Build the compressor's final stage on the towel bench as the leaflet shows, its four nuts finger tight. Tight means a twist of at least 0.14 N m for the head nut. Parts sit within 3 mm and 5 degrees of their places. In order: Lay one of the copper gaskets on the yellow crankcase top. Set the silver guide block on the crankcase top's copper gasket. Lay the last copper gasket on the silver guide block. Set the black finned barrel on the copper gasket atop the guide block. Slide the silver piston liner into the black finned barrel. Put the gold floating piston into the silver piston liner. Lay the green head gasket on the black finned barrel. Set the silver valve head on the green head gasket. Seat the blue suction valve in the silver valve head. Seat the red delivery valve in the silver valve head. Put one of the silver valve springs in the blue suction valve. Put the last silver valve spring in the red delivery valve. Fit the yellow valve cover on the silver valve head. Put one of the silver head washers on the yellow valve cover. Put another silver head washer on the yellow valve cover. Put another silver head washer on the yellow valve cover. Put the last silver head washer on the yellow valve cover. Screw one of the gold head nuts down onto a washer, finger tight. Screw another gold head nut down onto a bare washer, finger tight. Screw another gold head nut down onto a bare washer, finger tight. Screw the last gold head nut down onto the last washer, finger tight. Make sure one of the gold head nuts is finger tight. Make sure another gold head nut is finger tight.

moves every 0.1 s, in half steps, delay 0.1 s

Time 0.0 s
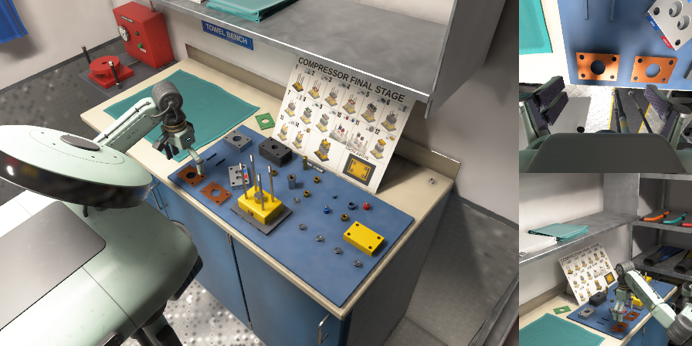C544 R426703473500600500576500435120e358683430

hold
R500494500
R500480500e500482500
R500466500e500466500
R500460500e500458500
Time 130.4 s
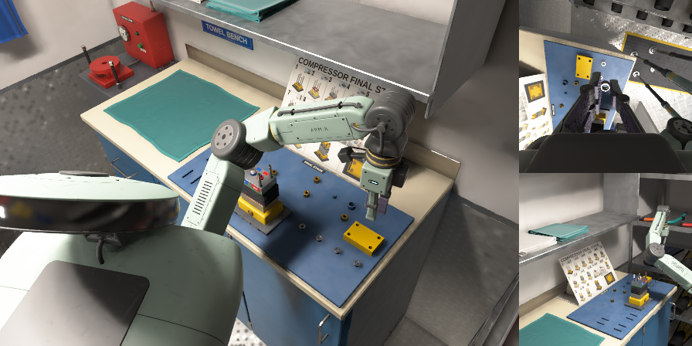C544 R546663385500600500448500415014e475644422

hold
R478500517500510500500e477502513
R455500537500520500500e450502526
R435502554500528500500e429504533
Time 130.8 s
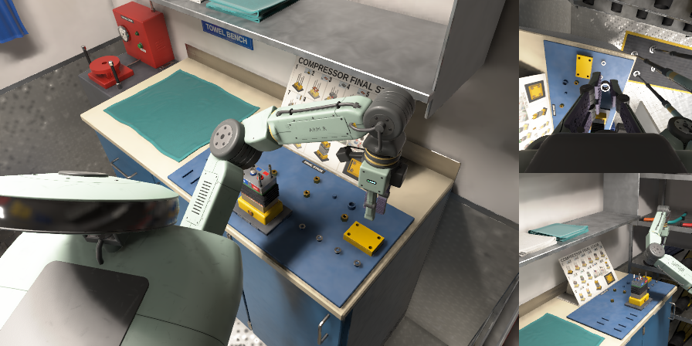C544 R543663388500600500443500418014e469644425

R425502561501534502500e415504531
R425502561499534503500e412502526
R423502562499534503500e410502520
R424502564501534502500e408502514
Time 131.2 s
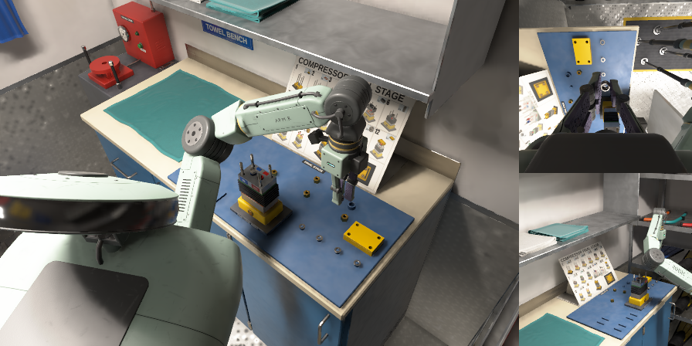C544 R527663401501600499425500434014e450645431

R422502564501534502500e406504508
R424502564501534502500e408502501
R425504561500534500500e410502494
R423506562500536500500e411504490
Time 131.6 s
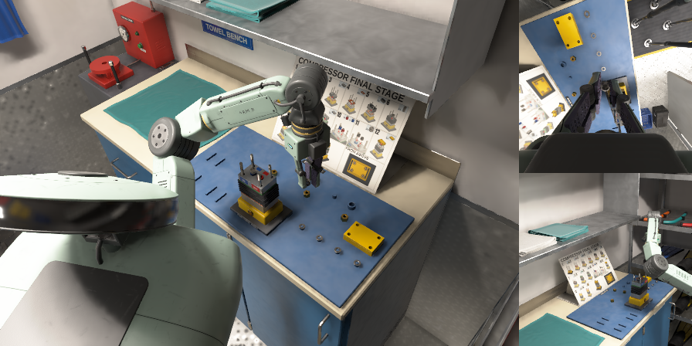C544 R509664415500600500410500456014e429646431

R422506564501536502500e416504486
R424506564501534502500e421504483
R431506559501532502500e431504480
R444506549501528502500e444504482
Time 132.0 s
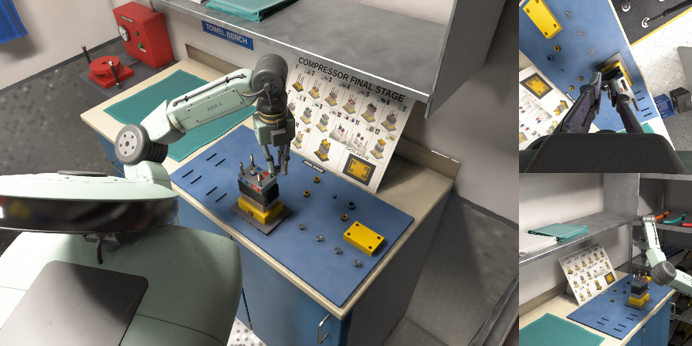C544 R492665429500600499402500481014e411647428

R460504533500520500500e462502487
R480502517e481500491
R494502506
hold
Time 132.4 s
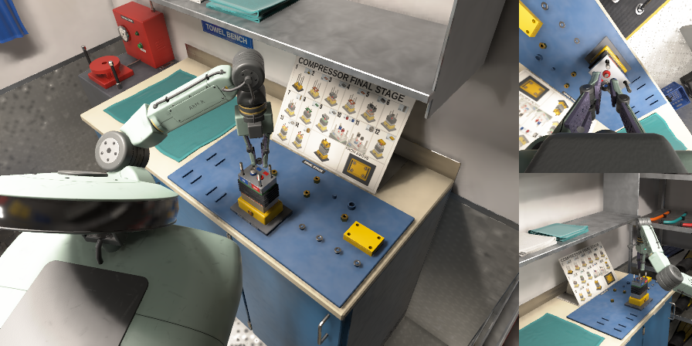C544 R485666435500600499400500493014e406648426

hold
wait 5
R502500499
hold
hold
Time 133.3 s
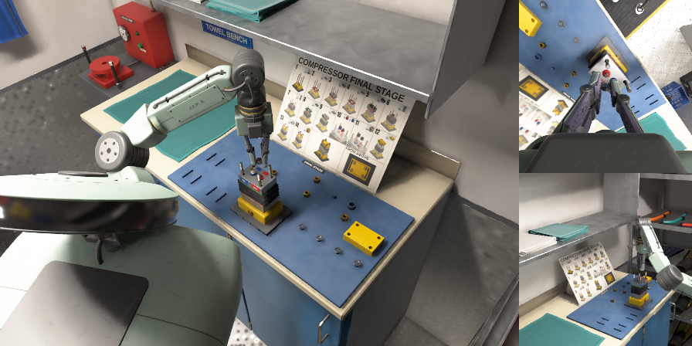C544 R485666435500600499400500493014e406648426

hold
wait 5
R498518501502500499500
R496536501
R496544501
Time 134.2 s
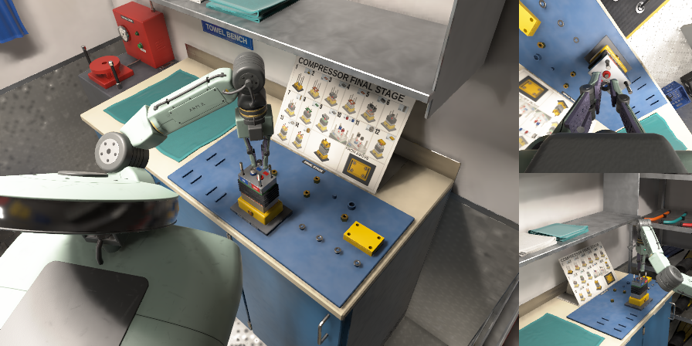C544 R485670435500600500400500493014e405650427

R498542501e487518504
R500530500
R500518500
R500512500
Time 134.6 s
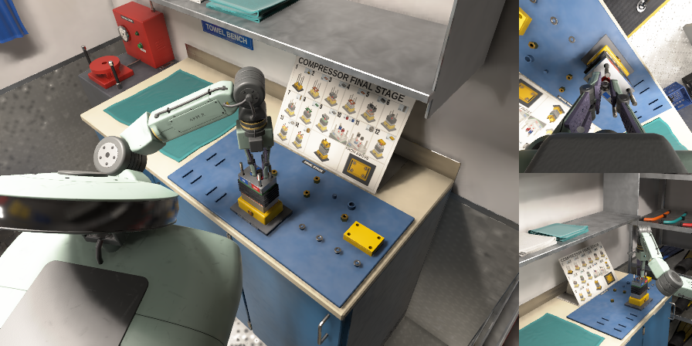C544 R485677435500600500400500493014e402653427

R500510500
R500506500
hold
hold
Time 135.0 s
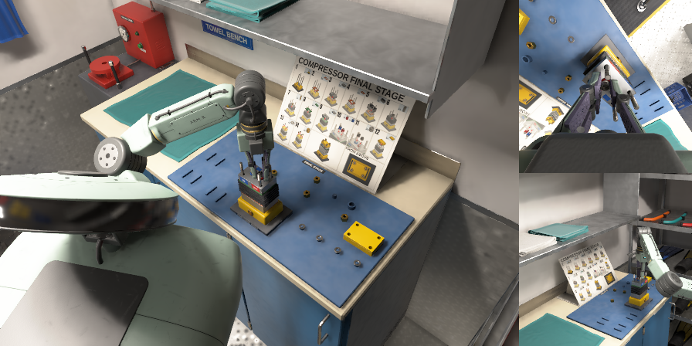C544 R484678435500600500400500493014e402654428

R500502500
hold
hold
R500500500500500500515
R500500500500500500506
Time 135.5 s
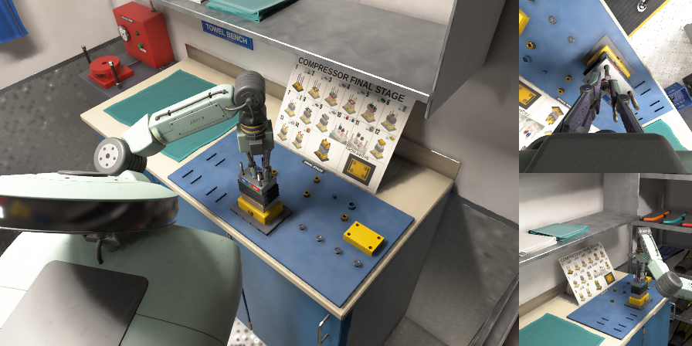C544 R484679435500600500400500493016e402654428

hold
hold
hold
hold
R499472498
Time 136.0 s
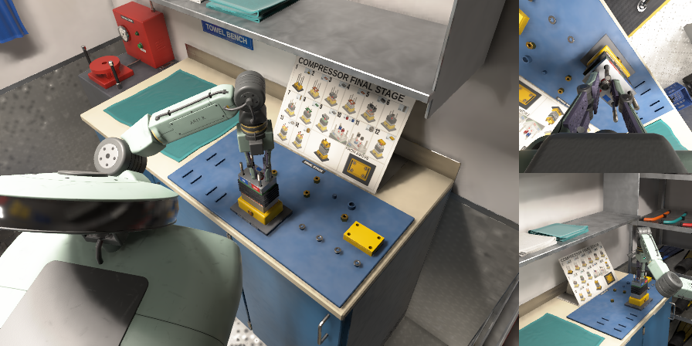C544 R484679435500600500400500493020e402654428

R499446498e513470490
R498438501e515464487
R495444504501496502534e510468486
R484458509500488500500e496472480
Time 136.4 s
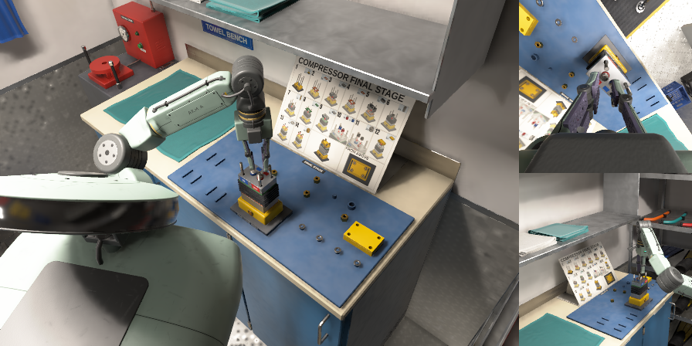C544 R484666435500600500400500492020e405648425

R473476513500482500540e482480476
R471486513500480500540e479488481
R477494513500484500540e483492486
R488498508500490500500
